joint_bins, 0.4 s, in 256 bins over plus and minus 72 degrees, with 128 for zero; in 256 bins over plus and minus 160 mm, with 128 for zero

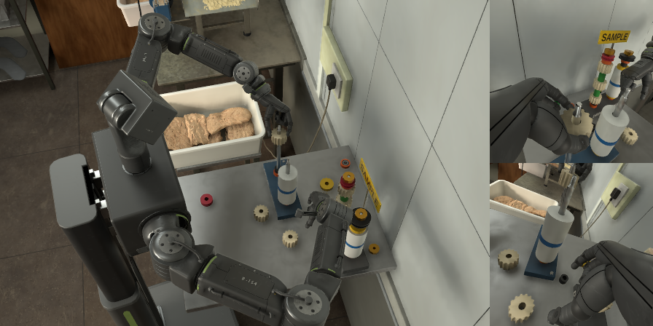R joints 86 49 -100 106 107 -43 -12, 460 -85 151, -25 13 -96, 46 89 0, 44, tips 12 0 104, 13 78 105, 5 37 62, -9 34 55, -18 33 50. L joints 104 71 -118 116 129 -26 11, 462 157 228, -25 -68 -69, -94 35 0, 24, tips 13 -14 104, 13 -65 105, 5 -38 53, -9 -35 47, -18 -35 43. Torso joints 801. Base. Camera 91 -784 1476, 16 57 -81, 95 -32 -4

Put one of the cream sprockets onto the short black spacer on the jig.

128 128 128 128 128 128 128 140 128 128 128 128 128 128 128 128 128 128 128 128 128 128 128 94 121 140 116 141 139 98 27 129 128 128 128 128 128 128 128 128 128 127 127 128 128 128 129 128 128 128
